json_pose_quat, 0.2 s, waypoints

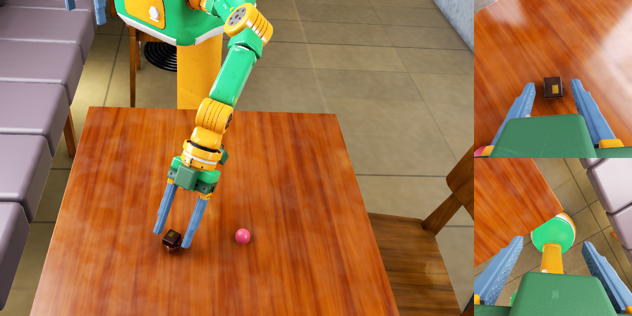R 328 32 1010, 0 0 -100, 0 -100 0, 80. L 517 428 783, 57 7 -82, 14 -99 1, 48. Camera 917 789 1488, -62 -38 -69, -58 81 8
{"right": {"position": [0.328, 0.032, 1.010], "rotation": [0.001, 1.000, 0.000, -0.001], "gripper": 0.080}, "left": {"position": [0.517, 0.428, 0.783], "rotation": [0.014, -0.951, -0.067, -0.301], "gripper": 0.048}}

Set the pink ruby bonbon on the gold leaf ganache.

{"right": {"rotation": [0.000, 1.000, 0.000, 0.000]}, "left": {"position": [0.517, 0.428, 0.792], "rotation": [0.014, -0.951, -0.066, -0.301]}}
